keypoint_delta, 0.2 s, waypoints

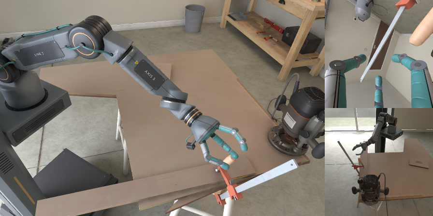R 226 547 402, 69 26 -67, 72 -20 67, 66, tips 0 -41 147, 36 20 146, -36 20 146. Camera 1553, 2 67 74, 100 -3 0

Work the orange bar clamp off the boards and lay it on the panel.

R516504483502501498505503508i500500500m500500500
